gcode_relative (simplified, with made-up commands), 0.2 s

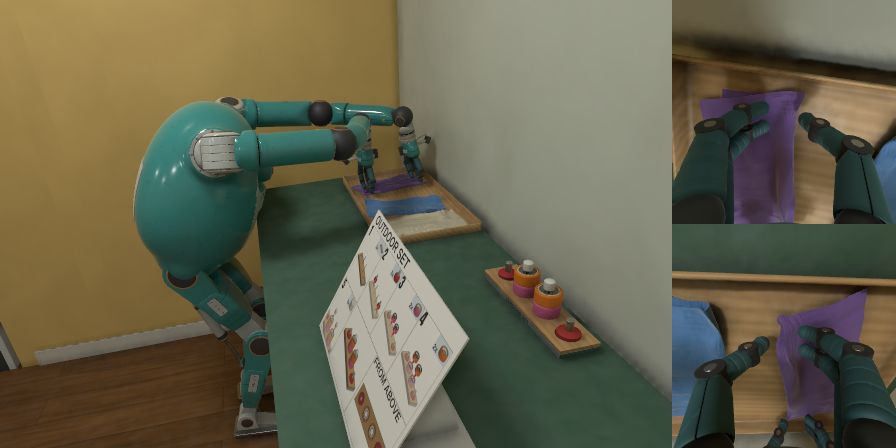R 523 109 38, 8 4 -100, -11 99 3, 31, tips 0 -25 146, 12 24 147, -12 24 147. L 713 144 41, 23 6 -97, 11 -99 -4, 32, tips 0 25 146, 12 -24 147, -12 -24 146. Base. Camera 196 -1453 667, 11 89 -43, 98 -16 -9

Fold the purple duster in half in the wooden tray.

T1 G91 G1 X-0.8 Y-0.5 Z-6.0 A0.0 B0.0 C0.0 S31.8
T2 G91 G1 X0.5 Y-0.3 Z-5.2 A0.0 B0.0 C0.0 S32.1
